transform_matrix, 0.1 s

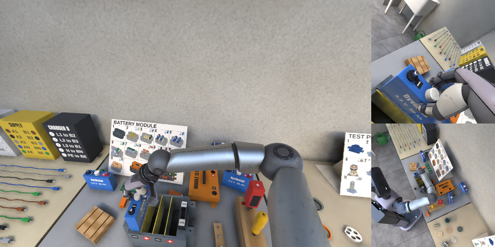R 467 39 184, 1 -1 -100, 43 90 -1, 30, tips 13 17 105, 21 59 106, 7 60 106, -9 36 47. Base. Head -18 32. Camera 138 -29 667, 81 -26 -53, -30 -95 0
matrix: -0.902 0.432 0.009 0.467 0.432 0.902 -0.014 0.039 -0.014 -0.008 -1.000 0.184; gripper: 0.030; thumb: 0.013 0.017 0.105; index: 0.021 0.059 0.106; middle: 0.007 0.060 0.106; ring: -0.009 0.036 0.047
base: 0.000 0.000 0.000
head: -0.310 0.554

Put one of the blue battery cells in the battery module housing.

matrix: -0.894 0.448 0.014 0.467 0.448 0.894 0.004 0.039 -0.010 0.009 -1.000 0.169; gripper: 0.015; thumb: 0.017 0.053 0.090; index: 0.018 0.040 0.100; middle: 0.005 0.043 0.099
